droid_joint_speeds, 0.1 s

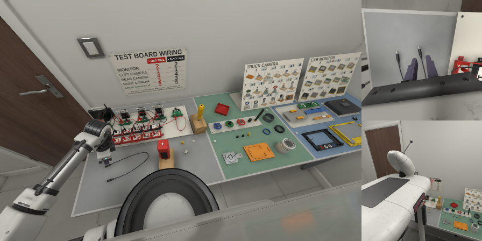R joints -100 83 99 125 -66 -99 48, 530 297 62, -8 29 -95, 96 29 1, 22. Torso joints 669. Base. Head -11 52. Camera 244 -15 653, 60 -12 -79, -20 -98 0

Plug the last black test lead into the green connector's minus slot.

[0.02, -0.01, 0.00, -0.02, -0.01, -0.01, -0.01, 0.80, 0.000, 0.000, 0.000, 0.00, 0.00, 0.00]
